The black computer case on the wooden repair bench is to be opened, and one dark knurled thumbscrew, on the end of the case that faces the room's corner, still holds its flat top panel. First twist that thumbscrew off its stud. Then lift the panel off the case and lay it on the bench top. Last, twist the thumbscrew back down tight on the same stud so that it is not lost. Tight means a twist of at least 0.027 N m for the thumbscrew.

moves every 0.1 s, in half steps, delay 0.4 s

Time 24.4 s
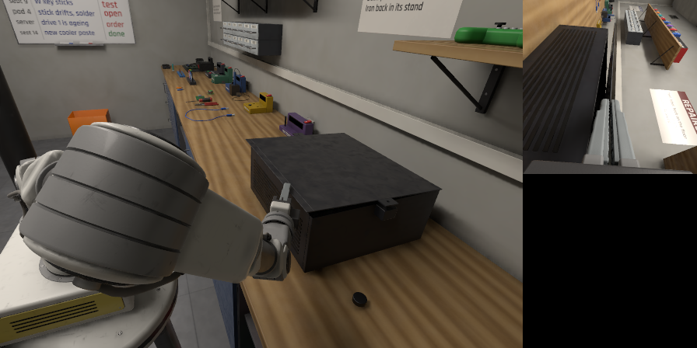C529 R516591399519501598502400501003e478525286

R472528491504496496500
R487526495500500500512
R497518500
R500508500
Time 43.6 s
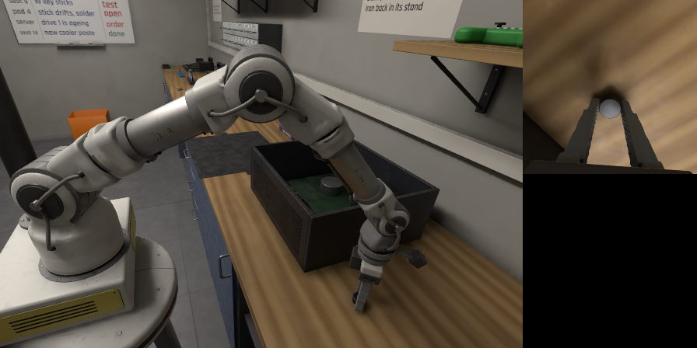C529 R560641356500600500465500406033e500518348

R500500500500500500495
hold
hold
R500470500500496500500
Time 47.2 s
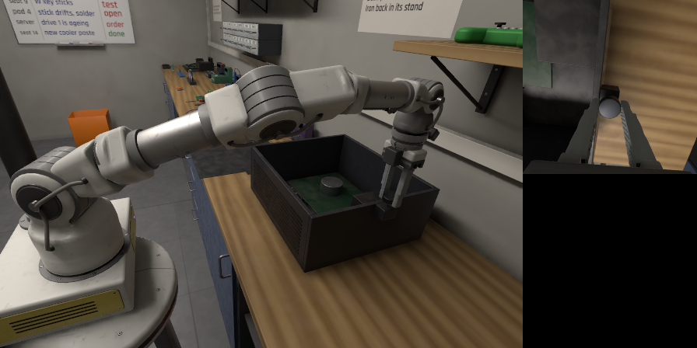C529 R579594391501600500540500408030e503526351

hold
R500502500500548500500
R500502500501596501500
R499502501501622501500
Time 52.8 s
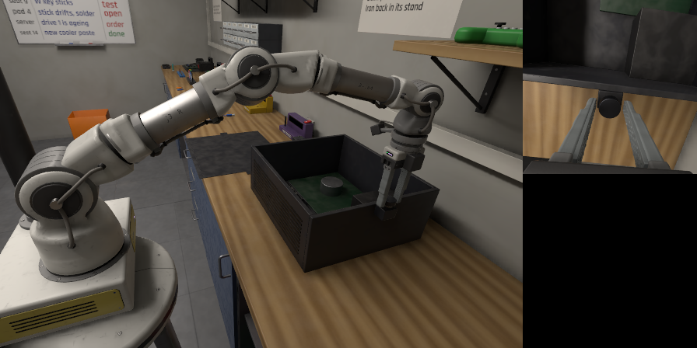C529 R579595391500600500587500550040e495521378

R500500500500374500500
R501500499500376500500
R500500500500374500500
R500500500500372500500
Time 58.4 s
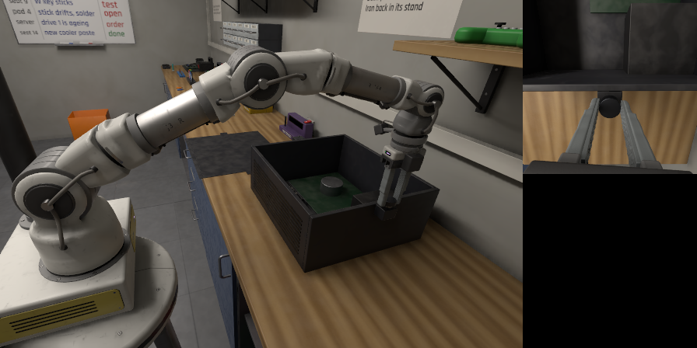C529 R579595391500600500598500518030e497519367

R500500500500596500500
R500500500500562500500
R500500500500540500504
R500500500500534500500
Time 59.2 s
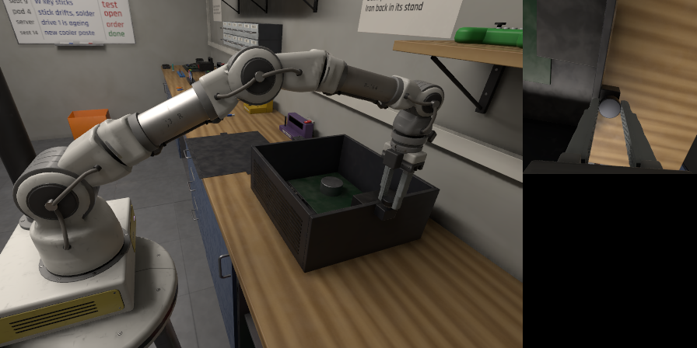C529 R579595391500600500541500409031e496520372

R500500500500522500500
R501500501499510499500
hold
hold
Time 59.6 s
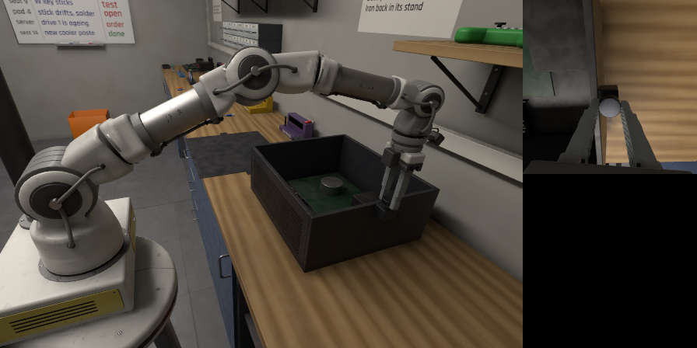C529 R579595390499600500520501402031e495523380

R500500500500500500516
hold
hold
hold
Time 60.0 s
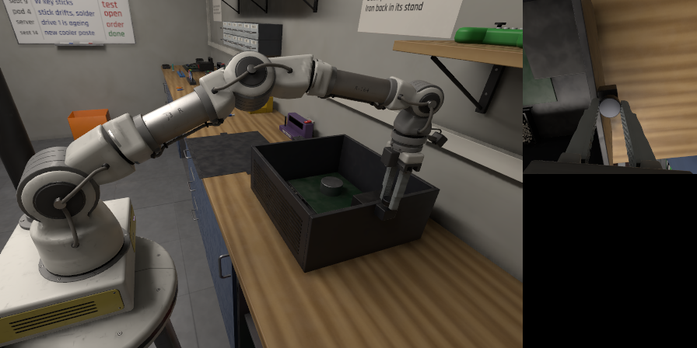C529 R579595391500600500515500401030e494524383

R500488500500496500521e494500506
R497462497500488497500
R487444493499482493513
R469442480500476486500
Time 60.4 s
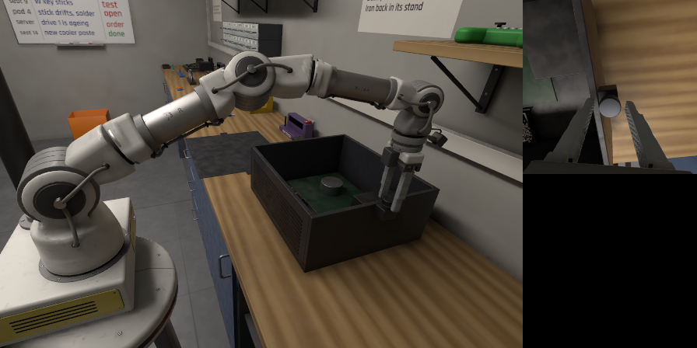C529 R579595391500600500515500401046e494524383

R453452471500474477500
R446460466501472475500
R443464466501474475504
R448468466500476477500
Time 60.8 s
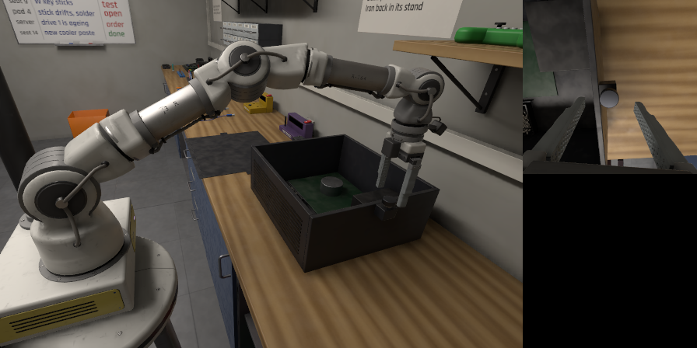C529 R576586389505600500526499404074e488515385

R454472472500478480500
R462476478499482484500
R468480481500486486500
R473482484500488489500
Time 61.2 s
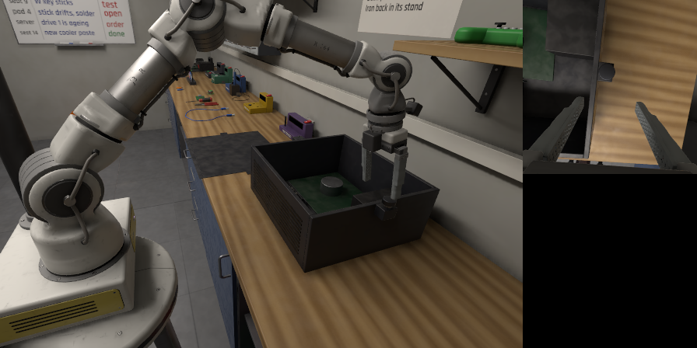C529 R565579382522597504543494410078e469494384

R479486487500490492500
hold
R496498498
hold
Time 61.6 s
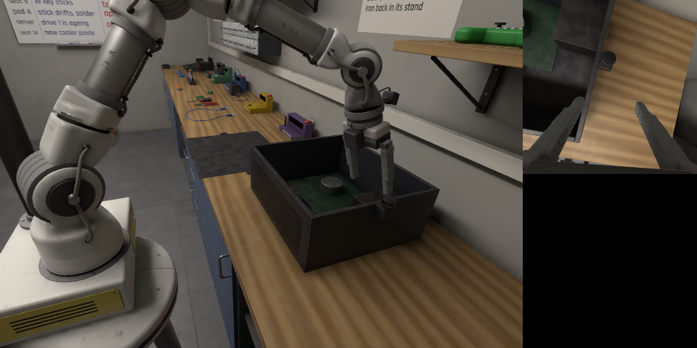C529 R559574378532595507552489415078e458485378

hold
hold
hold
hold
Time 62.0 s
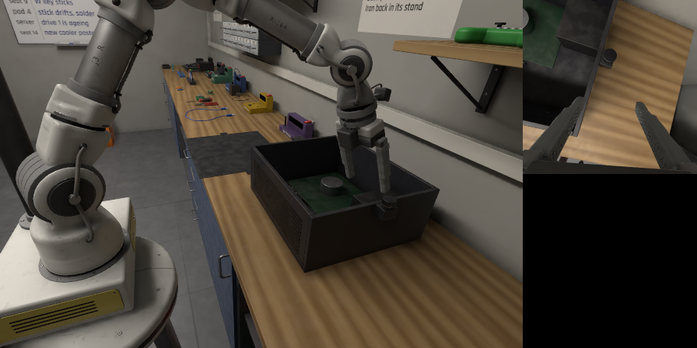C529 R557573377533594508554488416078e456483377

hold
hold
hold
hold
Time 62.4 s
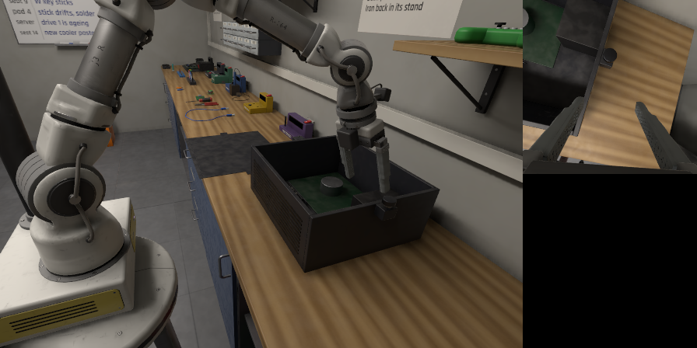C529 R557573377533594508554488416078e456483377

hold
hold
hold
hold
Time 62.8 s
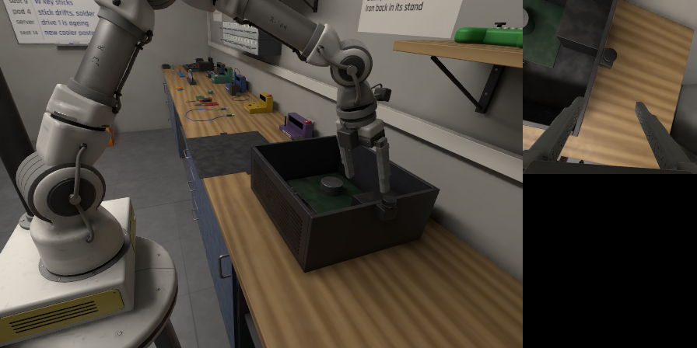C529 R557573377533594508553488416078e456483377

hold
hold
hold
hold
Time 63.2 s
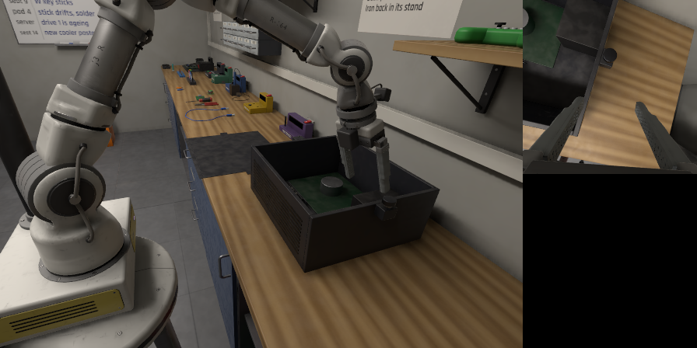C529 R557573378533594508553488416078e456483377

hold
hold
hold
hold
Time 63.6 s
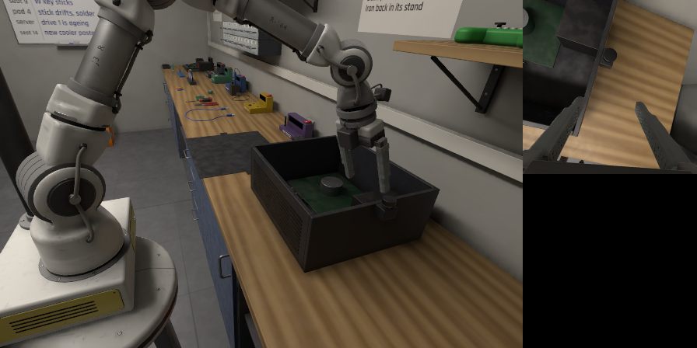C529 R557573378533594508553488416078e456483377

done
